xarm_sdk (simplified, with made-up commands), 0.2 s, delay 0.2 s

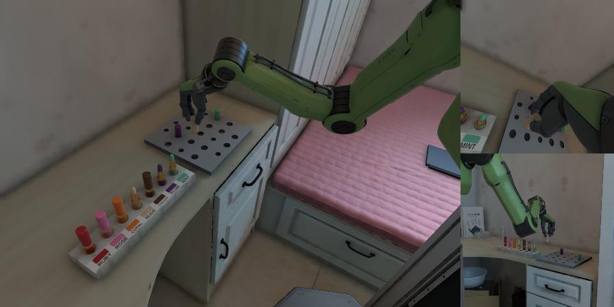R 510 -343 154, 0 0 -100, 76 -65 0, 11, tips 15 34 124, 24 60 126, 6 60 125, -10 42 56. Camera 370 276 601, 5 -74 -67, -99 -12 6
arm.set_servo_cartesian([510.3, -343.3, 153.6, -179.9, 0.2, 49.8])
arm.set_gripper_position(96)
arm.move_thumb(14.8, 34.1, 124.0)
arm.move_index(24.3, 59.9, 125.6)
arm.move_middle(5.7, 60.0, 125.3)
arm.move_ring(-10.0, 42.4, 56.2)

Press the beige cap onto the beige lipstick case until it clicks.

arm.set_servo_cartesian([561.4, -233.3, 153.5, -180.0, -0.2, 74.6])
arm.set_gripper_position(0)
arm.move_thumb(16.6, 52.3, 117.6)
arm.move_index(22.3, 50.2, 122.2)
arm.move_middle(5.5, 50.5, 121.1)
arm.move_ring(-9.9, 42.1, 56.4)
